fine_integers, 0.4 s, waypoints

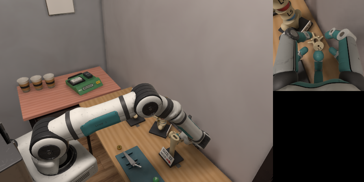R 732 -159 90, 50 60 -62, 11 -76 -64, 50, tips 0 -39 147, 37 -12 147, 23 32 146, 12 -17 93, -37 -12 146. Base. Camera -75 -541 963, 60 57 -56, 70 -72 1
73207,-15877,8982,-23336,989,-6805,4951,0,-3881,14667,3740,-1226,14680,2283,3157,14630,1205,-1657,9345,-3688,-1237,14647,0,0,0

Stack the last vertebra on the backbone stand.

74595,-14283,2841,-23346,895,-7097,4950,0,-3871,14668,3715,-1223,14672,2284,3146,14635,1206,-1663,9319,-3677,-1242,14652,1,6,0
